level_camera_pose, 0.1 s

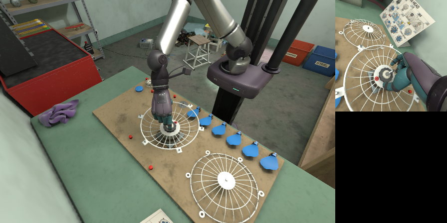R -7 494 377, 12 99 0, -1 0 -100, 41, tips 15 9 124, 16 85 126, 6 43 74, -10 40 66, -21 39 60. Base. Camera 626, -2 76 65, 100 3 0
R498624344512599500499500400041t500500500i500500500m500500500r500500500l500500500 B500500500

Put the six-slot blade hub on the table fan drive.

R500622346512599500498500400043t500497500i499503499l501500500
